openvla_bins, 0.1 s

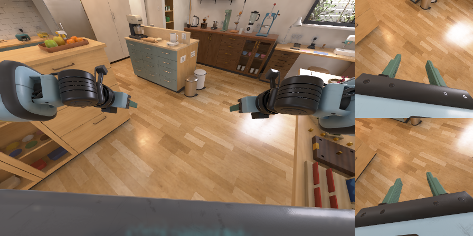R 252 -39 472, -6 4 100, 100 -6 7, 60. L -208 -57 489, 12 5 99, 98 13 -13, 60. Base. Head 3 45. Camera 670, 0 -70 -71

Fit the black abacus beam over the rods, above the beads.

128 128 128 128 128 128 138 128 128 128 128 128 128 140 145 134 123 128 128
